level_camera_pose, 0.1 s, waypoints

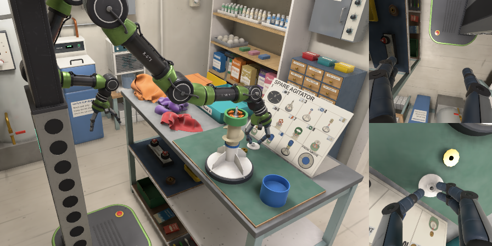R 350 740 1138, -7 100 1, -98 -8 19, 23, tips 0 -21 145, 12 20 147, -12 19 147. L -393 802 1349, 9 99 5, -86 10 -50, 126, tips 0 75 145, 12 -74 147, -12 -74 147. Base. Camera 1645, 2 50 87, 100 -3 0
R587685534493600501402492519023t500500500i500500500m500500500 L402700587509599505414510450126t500500500i500500500m500500500 B500500500

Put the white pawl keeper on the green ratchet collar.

R587688534493600501402493519024 L402700587509599505414511450126 B501500500
